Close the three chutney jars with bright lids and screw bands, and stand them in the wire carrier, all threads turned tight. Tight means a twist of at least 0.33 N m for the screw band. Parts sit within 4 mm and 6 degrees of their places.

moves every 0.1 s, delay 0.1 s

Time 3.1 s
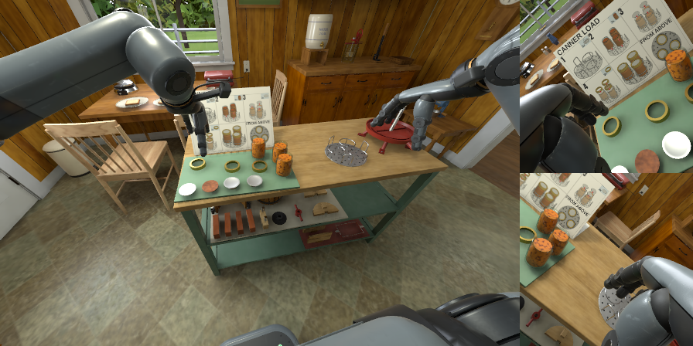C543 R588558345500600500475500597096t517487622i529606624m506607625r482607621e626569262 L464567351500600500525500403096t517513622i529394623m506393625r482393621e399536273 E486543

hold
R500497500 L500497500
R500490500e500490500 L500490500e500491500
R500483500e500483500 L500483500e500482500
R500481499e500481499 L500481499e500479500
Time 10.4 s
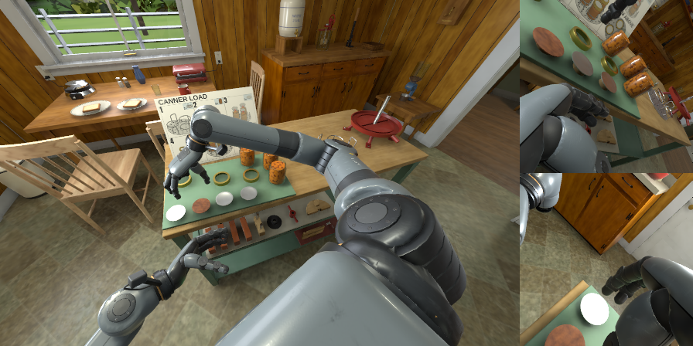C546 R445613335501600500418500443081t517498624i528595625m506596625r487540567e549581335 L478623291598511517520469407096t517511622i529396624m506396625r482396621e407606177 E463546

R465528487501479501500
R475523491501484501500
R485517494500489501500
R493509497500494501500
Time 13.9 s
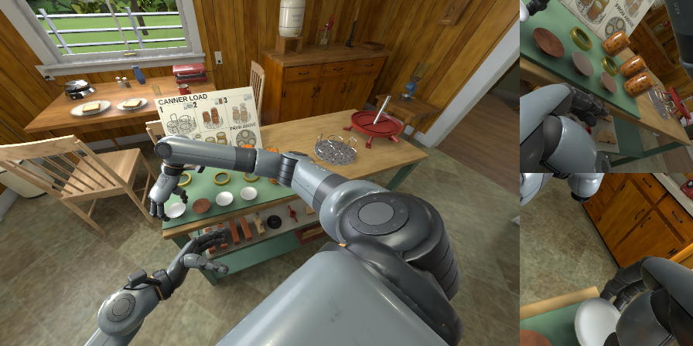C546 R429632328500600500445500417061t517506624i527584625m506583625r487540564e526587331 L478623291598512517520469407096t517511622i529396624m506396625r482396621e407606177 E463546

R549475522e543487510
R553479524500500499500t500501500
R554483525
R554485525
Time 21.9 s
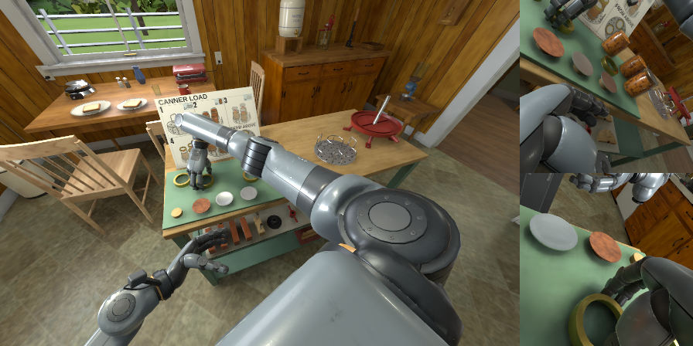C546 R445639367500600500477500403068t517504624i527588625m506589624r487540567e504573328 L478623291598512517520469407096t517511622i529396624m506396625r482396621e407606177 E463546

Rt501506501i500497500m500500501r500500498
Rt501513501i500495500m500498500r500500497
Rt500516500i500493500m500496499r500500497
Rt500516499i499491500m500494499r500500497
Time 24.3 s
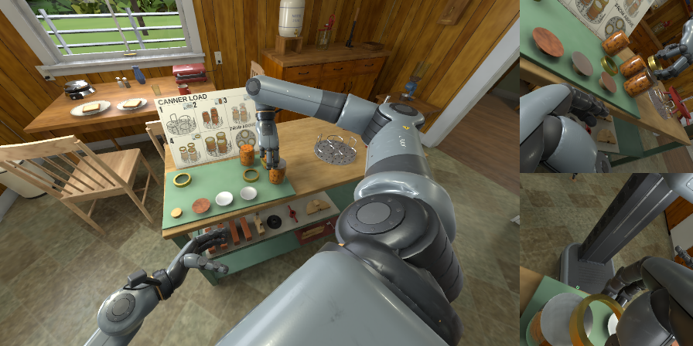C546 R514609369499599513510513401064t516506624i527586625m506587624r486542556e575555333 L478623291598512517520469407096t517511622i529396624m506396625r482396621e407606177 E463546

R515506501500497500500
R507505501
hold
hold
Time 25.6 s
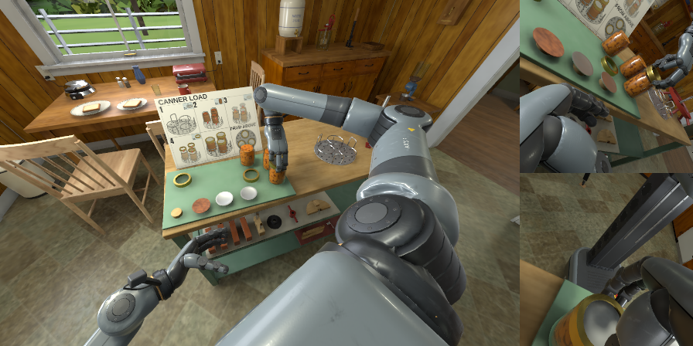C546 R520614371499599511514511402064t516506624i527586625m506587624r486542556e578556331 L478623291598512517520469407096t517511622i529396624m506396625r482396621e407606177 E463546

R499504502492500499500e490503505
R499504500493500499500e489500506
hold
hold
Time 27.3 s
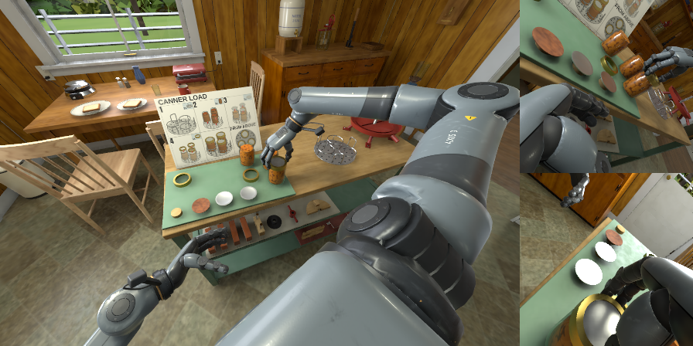C546 R519616371501600501404502472064t516505624i527586624m506586624r486542556e592540318 L478622291598512517519469407096t517511622i529396624m506396625r482396621e407606177 E463546

R502505500500552500500
R505506502505546498500
R505507501507534496500
R498505497498527502500
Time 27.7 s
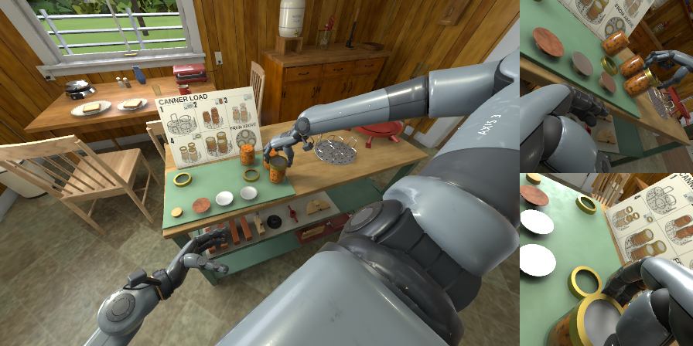C546 R521616373504600505409501542064t517506624i527586624m506586624r486542556e594523307 L478622292598511517519470407096t517511622i529396624m506396625r482396621e407606178 E463546

R497504497494516504500
R499504499497506502500
R500504500
Rt505534496i499482499
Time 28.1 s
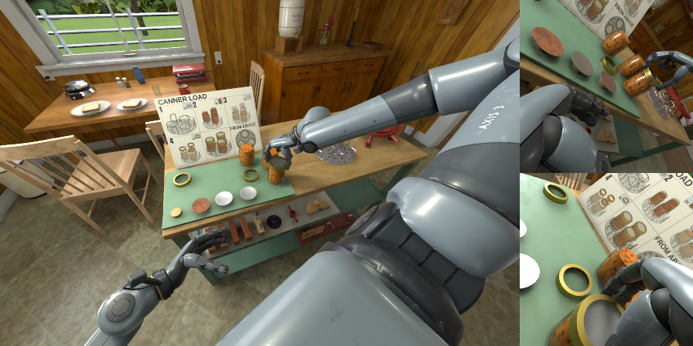C546 R519616371500600501419500558064t516505624i527586624m506586624r486542556e590516305 L478622291598512517520469407096t517511622i529396624m506396625r482396621e407606177 E463546

hold
R500504501499506500500
R500504500499512500500
R500504500499515499500
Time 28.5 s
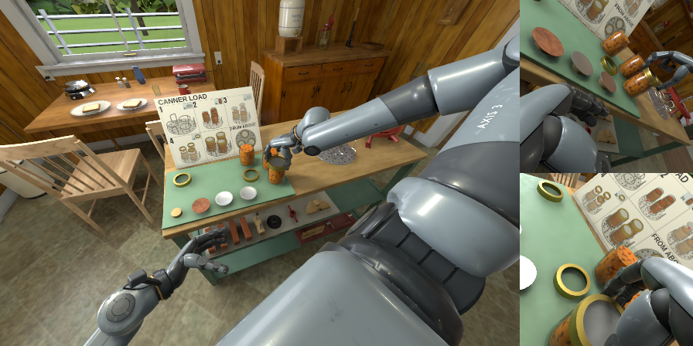C546 R519616371501600501422500563064t517505624i527585625m506585624r486542556e590516305 L478622291598512517520470407096t517511622i529396624m506396625r482396621e407606177 E463546

R500505500500518500500
R500504500500522500500
R501504500499525500500
R501505501499530500500
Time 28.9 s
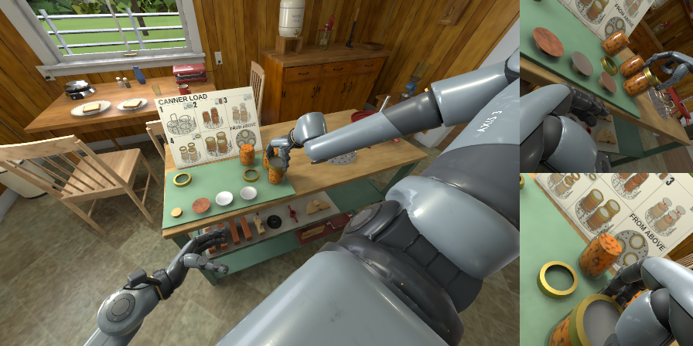C546 R519616371501600501440500580064t517505624i527586625m506586624r486542556e593519304 L478622292598512517520470407096t517511622i529396624m506396625r482396621e407606177 E463546

R500505500500536500500
R500505500500541499500
R500505501500545499500
R501505501500548500500
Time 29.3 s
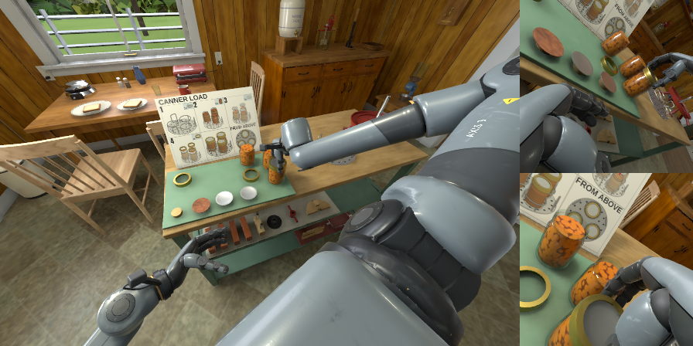C546 R519616371501600501496499600064t517505624i527585625m506585624r486542556e595527309 L478622292598512517520470407096t517511622i529396624m506396625r482396621e407606178 E463546

R501505501500550500500
R501505502500551499500
R501505501499550499500t503535495i499483498
R500505501499547499500
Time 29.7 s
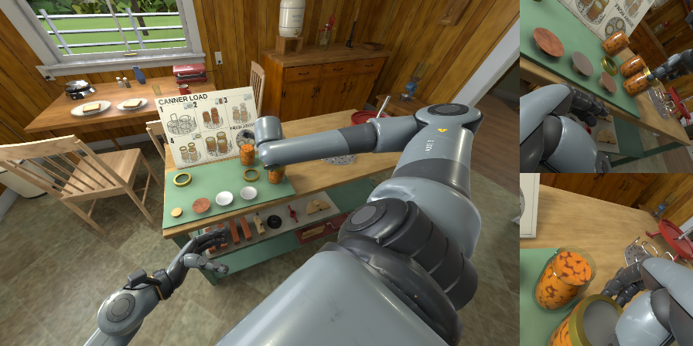C546 R520616371500600501565499576064t517505624i527585625m506585624r486542556e591551322 L478622291598512517520469407096t517511622i529396624m506396625r482396621e407606177 E463546

R501505500500543499500
R501505500500537499500 L501500501
R501504500499530499500
R502504500499524499500
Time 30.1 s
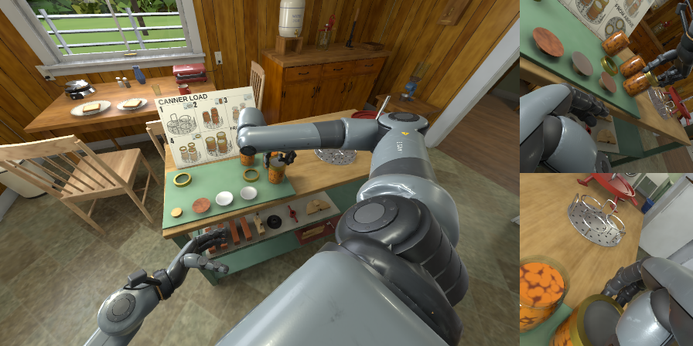C546 R519616371500600501597499526064t516505624i527585624m506586624r486542556e579559331 L479622292598512517520470407096t517511622i529396624m506396625r482396621e407606177 E463546

R502504500500518500500
R502504500500510500500 L500500500
hold
hold
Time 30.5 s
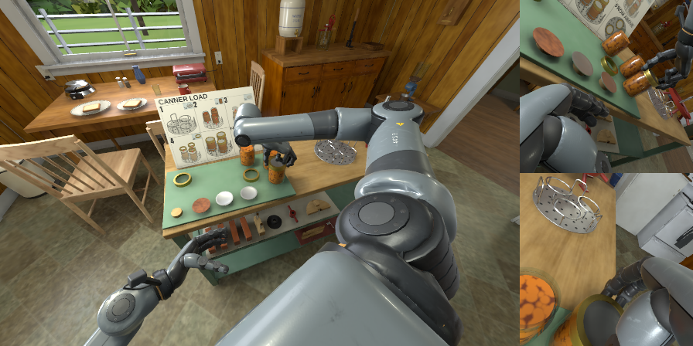C546 R519616371500600501600500505064t516505624i527585624m506586624r486542556e575554333 L479622291598512517520469407096t517511622i529396624m506396625r482396621e407606177 E463546

hold
R500494500499492500500e502488499 L499498503t500497501i500503501r500504500e500500499
R495482498499482500500e503478497 L497496506t500493502i500505501m500502500e497498505
R477470493501470500500e500479499 L496492509502500500500t500497501i500503500r500502500e495498508
R460465485501459500500e495486501 L493490510503500501500t500497501i500502500m500501500e496499510
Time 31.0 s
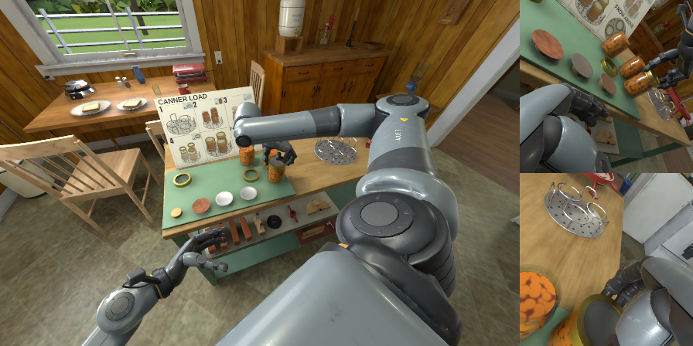C546 R518613370500600500598500518064t517505624i527586624m506586625r486542556e575549332 L478622292598512517520469407094t517508623i529399625m506396625r483399621e406606177 E463546

R449462482500451500500e495488502 L490487514503500501500t500493502i500504501m500502500
R447464482500447501500 L489485518503500500500t500501500i500500501m500501500
R447468482499446501500 L488484521502500500500t500499500i500502500m500502500
R448470482499445501500 L488484522502500501500t500496501i500504501m500502501
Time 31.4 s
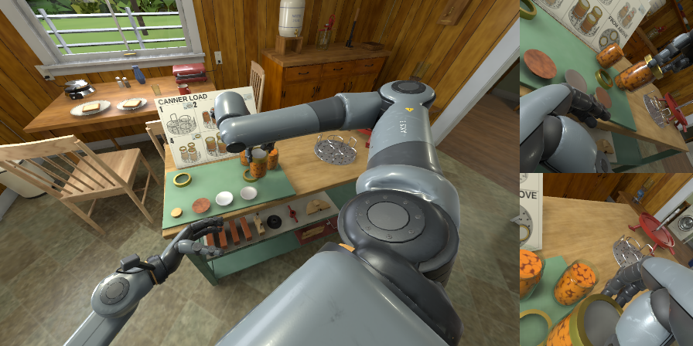C546 R498598364501600500563499577064t517505624i527586624m506586625r486542556e573544333 L474616299598511517519474406086t517503625i528402626m506399625r483399621e405606183 E463546

R451473483500445501500 L487484523503499501500t500494501m500503500
R456478484500445502500 L486485523503499501500t500505499i500496499m500499500
R467485488499446502500 L487486523503500501500
R480492493499446502500 L488487524503500501500
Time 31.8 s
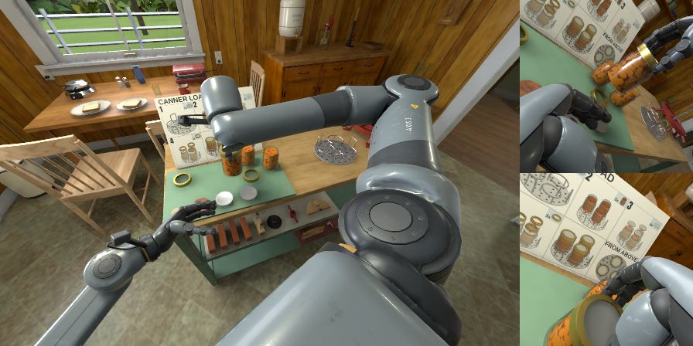C546 R477587356501600500485500599064t517505624i527586624m506586625r486542556e573542333 L468609309598512518520477405082t517501625i528404626m506401625r483399621e402605192 E463546

R491496497499447502500 L488488524503500500500
R498498500499450502500 L488489523503500500500
R500497501499453502500 L489490522503499501500
R500497501499454502500 L489491522502499501500
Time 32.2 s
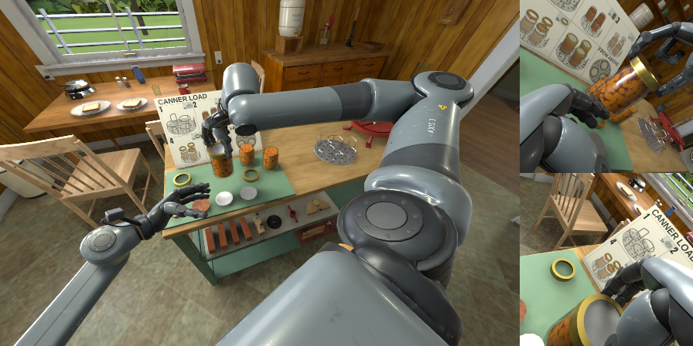C546 R471586354502600500418502557064t517505624i527586624m506586625r486542556e581539327 L462604319598512518520482404091t517507624i528400625m506399625r483399621e402606201 E463546

R500497501499454502500 L488492522502500501500
R499497501499454502500e486506511 L489493522503500500500
R499497501499452501500 L490494524503499500500
R500497500499449501500 L490494526503499501500
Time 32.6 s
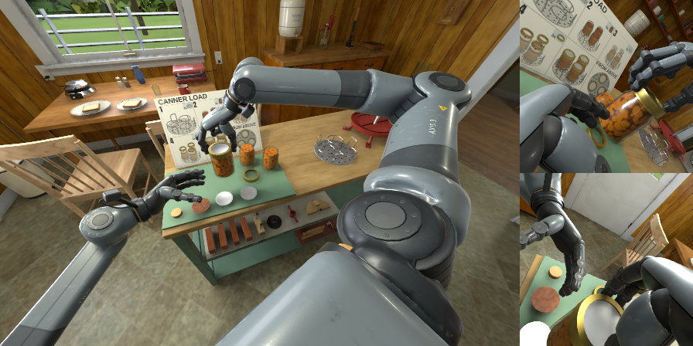C546 R471586354501600500400501500064t517505624i527586624m506586625r486542556e579540329 L458601328598512518520485403092t517507624i528400625m506399625r483399621e403605210 E463546

R500498500498447501500 L491495527503500501500
R499498500498446500500 L493496527503500501500
R499498500499445500500e448509517 L496498525
R500498499499445500500 L501499522502499501500
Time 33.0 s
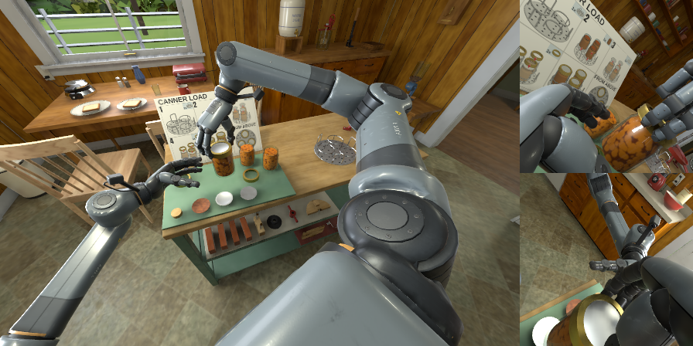C546 R471586354500600500437500422064t517505624i527586624m506586625r486542556e563548337 L454598341598512518520490402092t517507624i528400625m506399625r483399621e405605221 E463546

R500497499499447500500e452500507 L505500517503499501500
R500498498499452499500e458486503 L508500511503499500500
R500498498500458499500i499482499m499485497e467471499 L509500506503499500500
R501498499500467500500e478468496 L508501503
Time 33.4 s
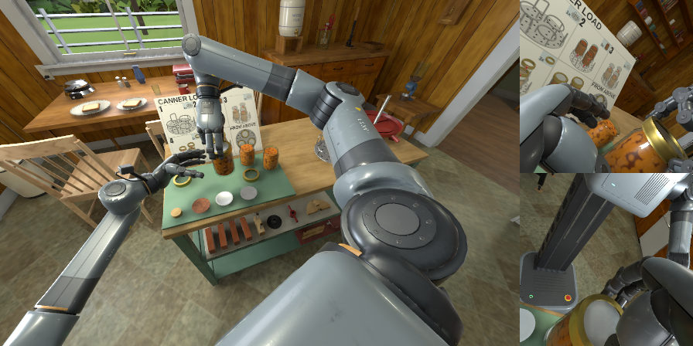C546 R471586354500600499512499401064t517505624i527586624m506586625r486542556e543547340 L456598349597512519520494402092t517507624i528400625m506399625r483399621e410605228 E463546

R501498499500476500500e484471495 L506501501501500501500
R501498500500487499500e491481495 L504500500
hold
hold
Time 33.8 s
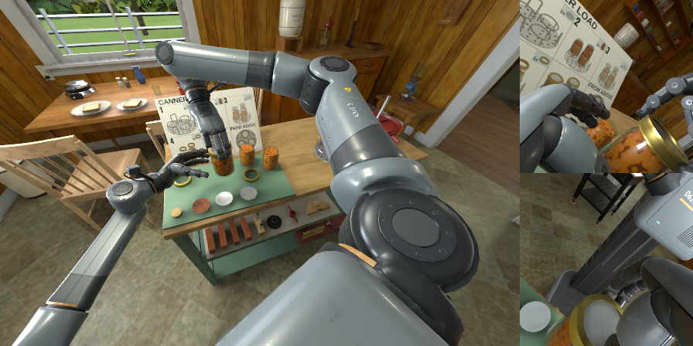C546 R471586354500600499547500412064t517506624i527586625m506586625r486542556e536536339 L458599351597512520521496402092t517507624i528400625m506399625r483399621e411606230 E463546

R501498499500500500500
R500498499
hold
hold
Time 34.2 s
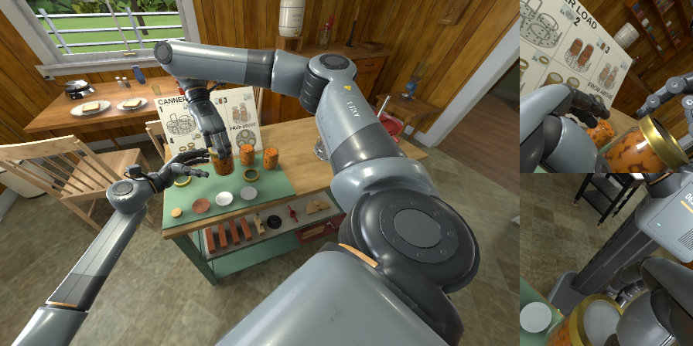C546 R471586354500600499548499412064t517506624i527586625m506586625r486542556e535535339 L458599351597513520521496402092t517507624i528400625m506399625r483399621e411606230 E463546

hold
L510497501
L520495503501500499500
L528498505
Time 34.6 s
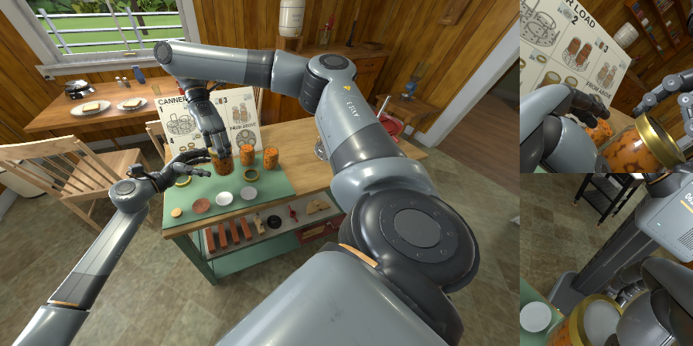C546 R471586354501600499548499412064t517506624i527586625m506586625r486542556e535535339 L461598351597512520520496402092t517507624i528400625m506399625r483399621e411606230 E463546

L531502506
L529503505
L523503504t500497500i500503500m500502500r500503500
L517502503t500497501i500501500m500501500r500505500
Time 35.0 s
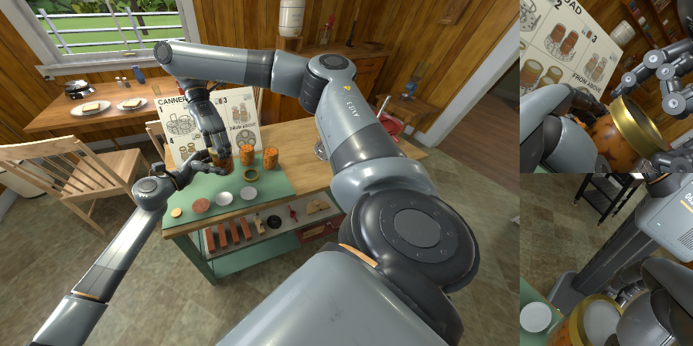C546 R471586354500600499548499412064t517506624i527586625m506586625r486542556e535535339 L472599353597512520520497402092t517507624i528400625m506399625r483399621e415607234 E463546

L511501501t500488502i500506501m500503500
L505500500t500498500i500502500m500503500
Lt500494501i500504501m500502500
Lt500505498i500499499m500502500
